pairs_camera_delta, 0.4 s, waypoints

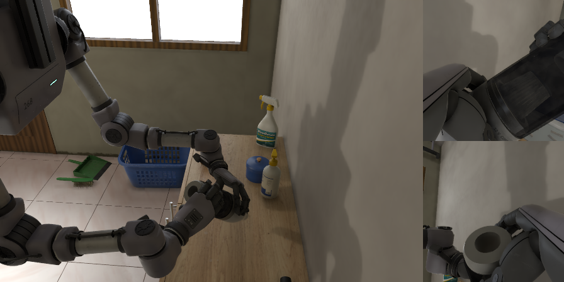R -31 151 918, 15 -14 98, 69 -69 -21, 68, tips 15 6 124, 24 88 125, 5 89 125, -14 85 122, -35 82 110. L 41 207 1002, -17 91 -37, -81 8 58, 80, tips 9 1 125, 25 -97 127, 5 -92 125, -15 -92 122, -38 -92 108. Base. Camera 956, 1 -84 -55

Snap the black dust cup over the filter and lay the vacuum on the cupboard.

R: position x=+5 y=+8 z=+18 rotation rx=-0.9 ry=+4.3 rz=-1.8 grip=-15 thumb thumb_x=+3 thumb_y=+36 thumb_z=-6 index index_x=-2 index_y=-21 index_z=-2 middle middle_x=+0 middle_y=-11 middle_z=-1 ring ring_x=+0 ring_y=-3 ring_z=+0 little little_x=+0 little_y=+0 little_z=+0 | L: position x=+0 y=-1 z=+0 rotation rx=+0.1 ry=+0.0 rz=-0.1 grip=-14 thumb thumb_x=+4 thumb_y=-33 thumb_z=+1 index index_x=-2 index_y=+14 index_z=+3 middle middle_x=+1 middle_y=+10 middle_z=-2 ring ring_x=+1 ring_y=+4 ring_z=+0 little little_x=+2 little_y=+3 little_z=+1 | base forward=+0 left=+0 turn_left=+0.0
